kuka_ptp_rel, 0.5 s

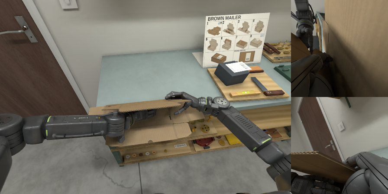R joints 14 47 -25 88 141 -54 -32, 474 -175 74, -22 93 -28, 89 31 33, 68, tips 12 -1 105, 17 80 106, 4 80 105, -11 80 102, -23 82 89. L joints 67 30 -103 108 4 -39 16, 498 -35 2, 72 -1 -69, -2 100 -4, 81, tips 12 32 88, 19 -111 89, 3 -111 91, -11 -111 88, -26 -106 69. Torso joints 676. Base. Head -8 49. Camera 128 -11 543, 65 -9 -75, -13 -99 0

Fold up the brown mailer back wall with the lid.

R: PTP_REL {A1 3.70, A2 0.38, A3 -2.43, A4 -1.59, A5 -0.06, A6 0.03, A7 7.02}
R: GRIP(68.2)
L: PTP_REL {A1 0.00, A2 -0.03, A3 0.01, A4 -0.10, A5 0.03, A6 0.07, A7 0.00}
L: SET_thumb({thumb_x 1.2, thumb_y 0.0, thumb_z 0.0})
L: SET_index({index_x -0.8, index_y 1.9, index_z 2.2})
